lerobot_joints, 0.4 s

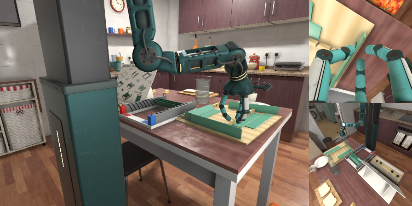R joints 39 -1 99 25 -65 139, 379 -187 90, 1 0 -100, -100 4 -1, 24, tips 0 -21 153, 18 10 153, -18 10 152. Torso joints 809. Base. Camera -252 -448 322, 64 73 -26, 75 -66 -2
{"j1.pos": 39.1, "j2.pos": -1.2, "j3.pos": 98.6, "j4.pos": 25.5, "j5.pos": -65.5, "j6.pos": 139.1, "grip.pos": 16, "thumb_x.pos": 0.0, "thumb_y.pos": -20.6, "thumb_z.pos": 152.8, "index_x.pos": 17.6, "index_y.pos": 10.1, "index_z.pos": 152.7, "middle_x.pos": -17.8, "middle_y.pos": 10.3, "middle_z.pos": 152.5, "t1.pos": 808.7, "forward.pos": 0.0, "left.pos": 0.0, "turn_left.pos": 0.0}

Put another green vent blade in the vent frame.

{"j1.pos": 39.0, "j2.pos": -1.3, "j3.pos": 96.2, "j4.pos": 25.4, "j5.pos": -62.5, "j6.pos": 138.5, "grip.pos": 17, "thumb_x.pos": 0.0, "thumb_y.pos": -20.7, "thumb_z.pos": 152.8, "index_x.pos": 17.5, "index_y.pos": 10.4, "index_z.pos": 152.7, "middle_x.pos": -18.0, "middle_y.pos": 10.1, "middle_z.pos": 152.4, "t1.pos": 808.7, "forward.pos": 0.0, "left.pos": 0.0, "turn_left.pos": 0.0}
